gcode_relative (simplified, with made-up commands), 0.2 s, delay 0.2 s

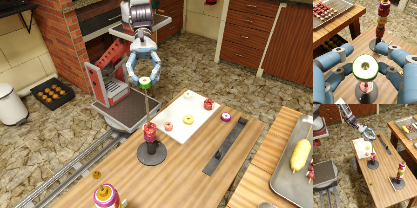R 665 -455 416, 56 -64 -52, -75 -66 0, 33, tips 19 -25 147, 18 25 147, -18 26 147, -18 -26 147. Base. Camera 1068 -861 826, -49 55 -68, 77 63 -4

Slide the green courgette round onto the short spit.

G91 G1 X-0.2 Y-0.6 Z-21.4 A0.0 B0.0 C0.0 S33.9
